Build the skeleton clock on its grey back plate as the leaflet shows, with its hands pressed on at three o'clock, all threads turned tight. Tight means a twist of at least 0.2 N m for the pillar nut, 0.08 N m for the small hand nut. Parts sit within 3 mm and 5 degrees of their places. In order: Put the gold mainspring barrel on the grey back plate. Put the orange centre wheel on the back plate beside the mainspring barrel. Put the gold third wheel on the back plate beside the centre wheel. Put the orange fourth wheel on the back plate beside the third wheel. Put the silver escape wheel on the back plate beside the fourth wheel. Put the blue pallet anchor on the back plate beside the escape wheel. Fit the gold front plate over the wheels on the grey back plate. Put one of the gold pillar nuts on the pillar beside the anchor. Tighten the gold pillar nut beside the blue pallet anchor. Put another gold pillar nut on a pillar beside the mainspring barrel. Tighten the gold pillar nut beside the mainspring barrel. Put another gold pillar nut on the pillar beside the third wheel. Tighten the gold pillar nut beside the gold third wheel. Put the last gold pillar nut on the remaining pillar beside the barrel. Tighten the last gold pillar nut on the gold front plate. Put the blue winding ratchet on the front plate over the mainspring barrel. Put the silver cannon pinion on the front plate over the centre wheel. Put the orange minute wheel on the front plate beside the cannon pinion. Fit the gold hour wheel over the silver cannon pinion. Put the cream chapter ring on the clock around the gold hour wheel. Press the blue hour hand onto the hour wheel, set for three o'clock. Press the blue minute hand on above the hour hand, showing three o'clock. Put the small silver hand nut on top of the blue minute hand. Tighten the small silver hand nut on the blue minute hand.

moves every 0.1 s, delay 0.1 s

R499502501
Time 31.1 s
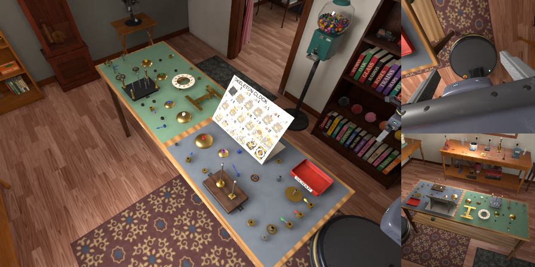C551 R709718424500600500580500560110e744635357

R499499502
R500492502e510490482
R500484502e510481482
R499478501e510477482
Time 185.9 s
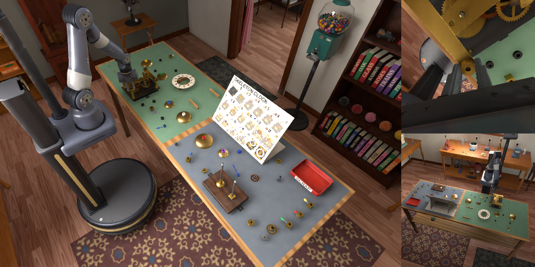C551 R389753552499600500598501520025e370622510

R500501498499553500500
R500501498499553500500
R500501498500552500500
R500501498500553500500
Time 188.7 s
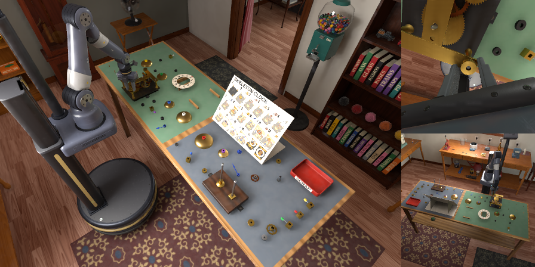C551 R389753552500600500599500485034e370622510

R501501499500447500500
R501501499500447500500
R500501498500448500500
R501501498500447501500
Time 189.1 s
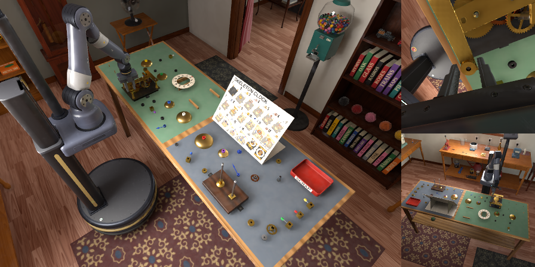C551 R389753552500600500581500559034e370622510

R501501498500448501500
R501500499501447500500
R501500499501448500500
R501501498500447500500
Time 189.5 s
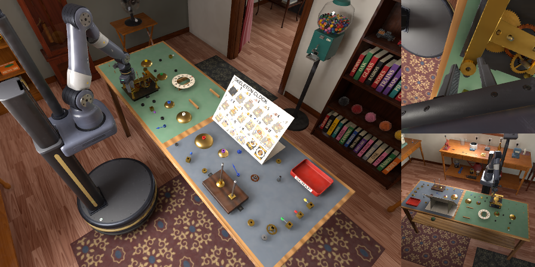C551 R389753552500600500515500599034e370622510

R501501498500455500481
R501501499500491500500
R501501499500529500500
R501501499500549500500
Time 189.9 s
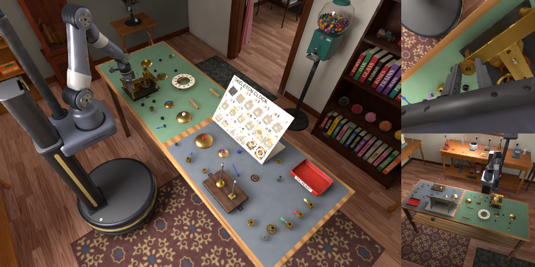C551 R389753552500600500481500598026e370622510

R501501499500553500500
R501501499500553500500
R501501498500553500500
R501501498500552500500
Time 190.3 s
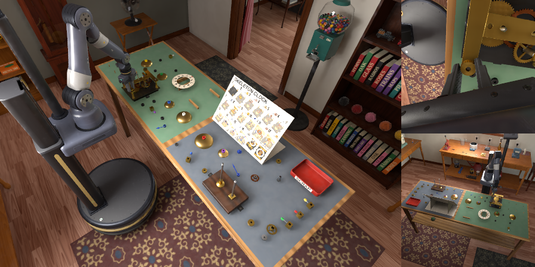C551 R389753552500600500555500584026e370622510

R501501498500553500500
R501501498500552500500
R500500498500553500500
R500500498500553500500
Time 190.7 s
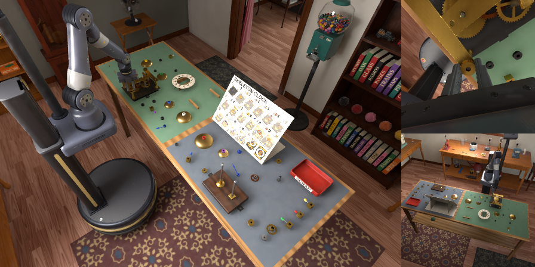C551 R389754552499600500598501520026e370622510

R500500498499552500500
R500500498499553500500
R500500498500553500500
R499500498500552500500
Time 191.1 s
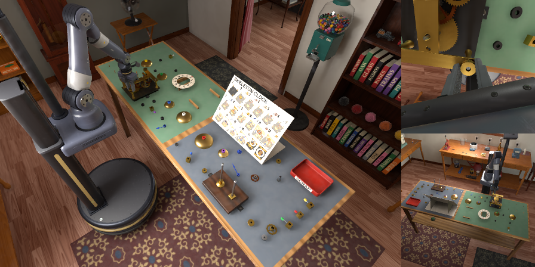C551 R389754552499600500583501445026e370622510

R499500498500552500500
R499500498499552500500
R499500498499553500500
R499500498500553500500
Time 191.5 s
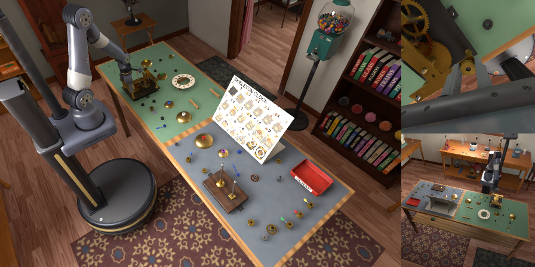C551 R389754552500600500520500402026e370622510

R499500499500552500500
R499500499500552500500
R499500499500553500500
R499500499500553500500
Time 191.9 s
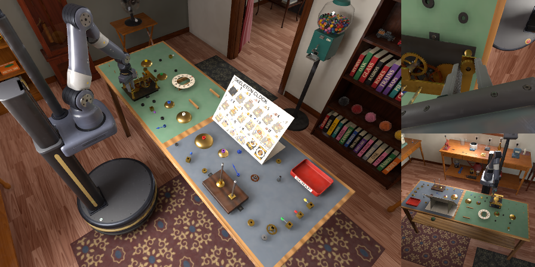C551 R389754552500600500445500416026e370622510

R499500500500549500500
R499500500500531500500
hold
R499500500501501501500
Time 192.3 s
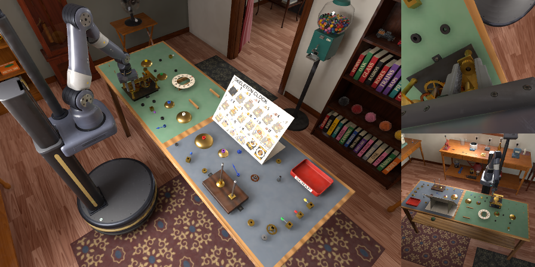C551 R389754552500600499409500459026e370622510

hold
hold
R499500500501478501510
R499500500501456501508
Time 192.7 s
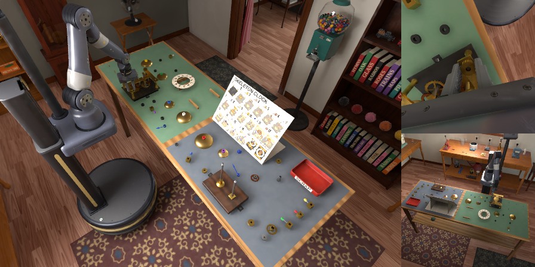C551 R389754552500600499410500456026e370622510

R500500500501448501500
R501500499500446501500
R501501498500446501500
R501501498500447500500
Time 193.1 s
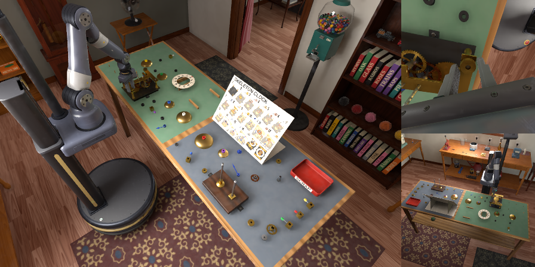C551 R389753552500600500466500406034e370622510

R501501498501448500500
R501501499501448501500
R501501499500447501500
R501501499500447500500
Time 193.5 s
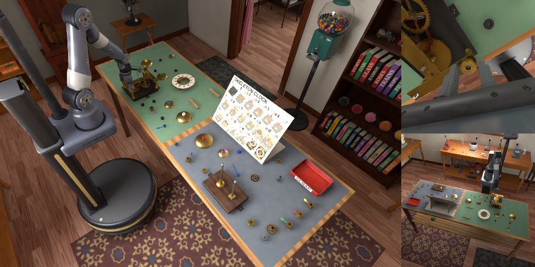C551 R389753552499600500543501409034e370622510

R501500498500447500500
R501500498500448500500
R501501499500448500500
R500501499500447501500
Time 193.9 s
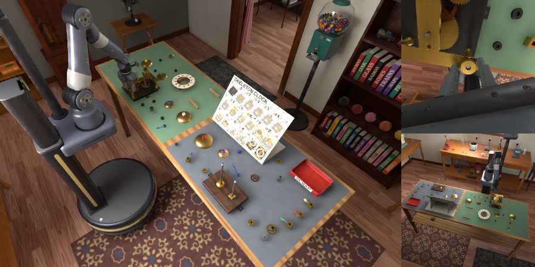C551 R389753552500600500594500465034e370622510

R501501499500447501500
R501501498500447500500
R501501498500447500500
R501501498500447500500
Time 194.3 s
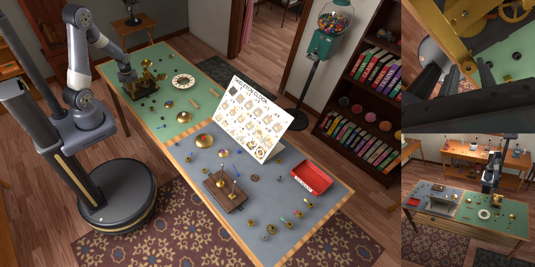C551 R389753552500600500591500542034e370622510

R501501499501447501500
R501501499500447501500
R501500499500448500500
R501500499500447500500
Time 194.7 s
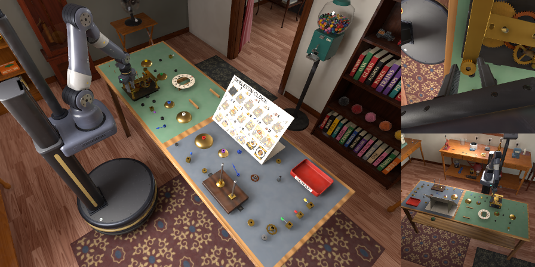C551 R389754552500600499535501594034e370622510

R501501498501447500500
R501501498501454501482
R501501498500491500500
R501501499500530500500
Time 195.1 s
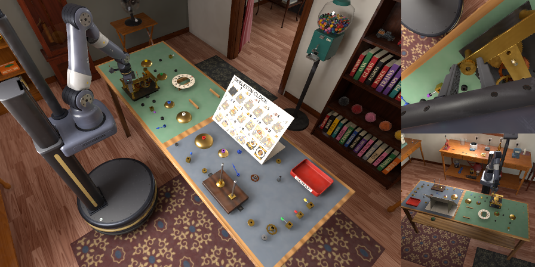C551 R389753552500600500469500595028e370622510

R501501499500549500500
R501501499500553500500
R501501499500554500500
R501501499500553500500
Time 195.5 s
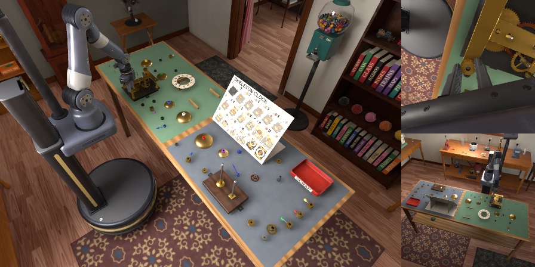C551 R389753552500600500537500593025e370622510

R500501498500553500500
R500501498500553500500
R500501498500553500500
R500501498500553500500
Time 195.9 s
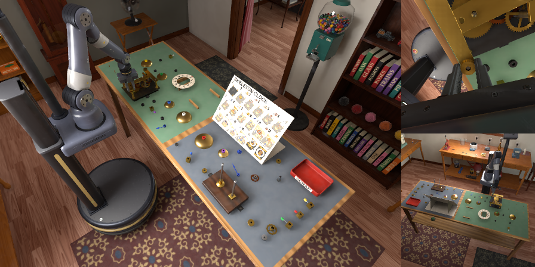C551 R389753552500600500592500539025e370622510

R500501498500553500500
R500500498499553500500
R500500498499552500500
R500500498500553500500
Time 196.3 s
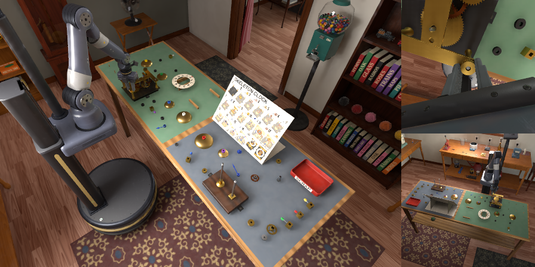C551 R389754552500600500593500463025e370622510

R500500498500553500500
R499500498500552500500
R499500498500552500500
R499500499500552500500
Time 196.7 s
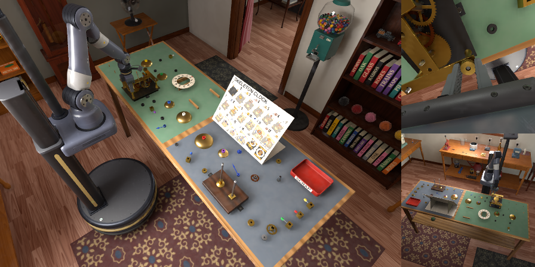C551 R389754552500600500539500408025e370622510

R499500499500553500500
R499500499500553500500
R500500499500554500500
R501500499500553500500
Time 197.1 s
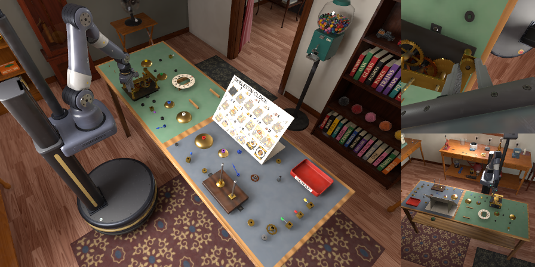C551 R389754552500600500464500407027e370622510

R501500498500554500500
R501501498500550500500
R501501498500533500500
hold
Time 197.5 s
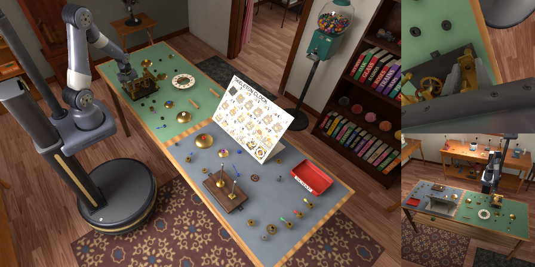C551 R389753552500600500411500455026e370622510

hold
hold
R500501498500519500500
R500501498500535500500
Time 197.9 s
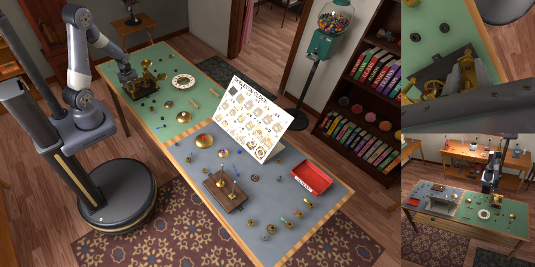C551 R389753552500600500408500461026e370622510

R500501498500528500500
hold
hold
hold
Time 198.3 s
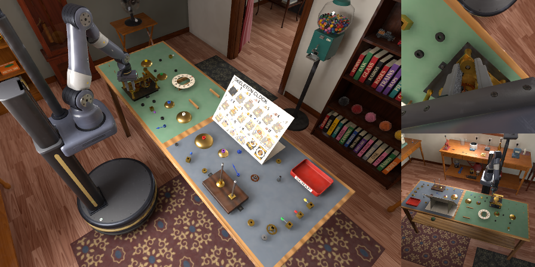C551 R389753552501600500400500491026e370622510

R500501498500501501510
R500501498500501501508
hold
hold
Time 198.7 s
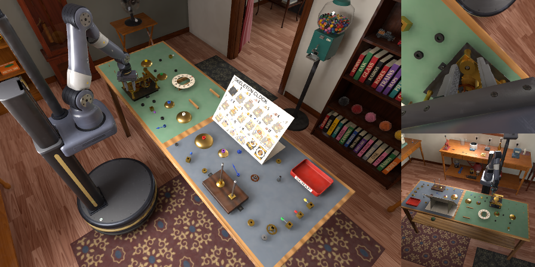C551 R389754552500600500400500491034e370622510

R501494498
R501484498
R508478491500499500500
R519479477500497500500
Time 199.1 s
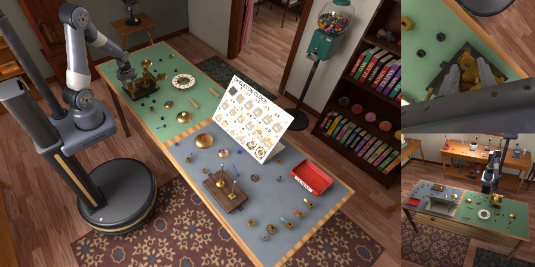C551 R389749552500600500400500491034e368620508

R529487465500496500500
R534496459500495500500
R535504457500495500500
R535506458500495500500
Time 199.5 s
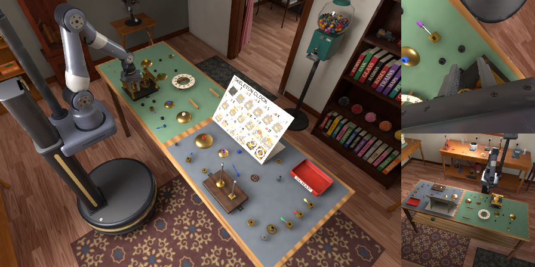C551 R401744537500600500401500485034e369617497

R535507457499495500500
R535506457499495500500
R536506457500495500500
R536507457500495500500
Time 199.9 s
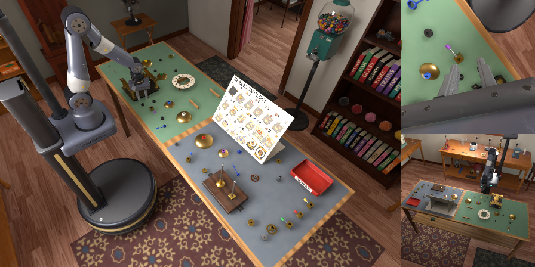C551 R416746519500600500402500478034e376618492

R536507457499495500500
R535507458499495499500
R535507458500495499500
R536506458500495500500
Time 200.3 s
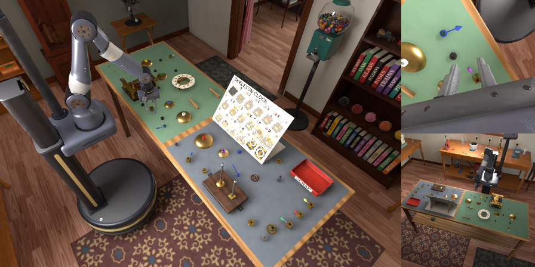C551 R430748501500600501404500471034e385620485

R536506457499495500500
R536507457499495500500
R535507458499495500500
R536506457500494500500
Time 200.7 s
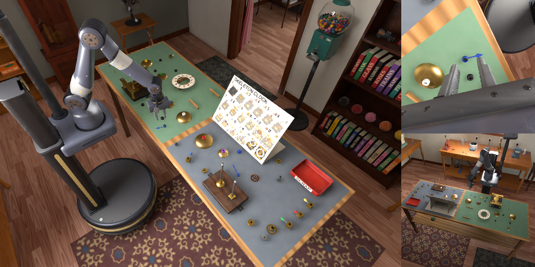C551 R445750483500600500407500464034e395625478

R535506458500495499500
R535506458499495499500
R535506459499495500500
R536506458500495500500
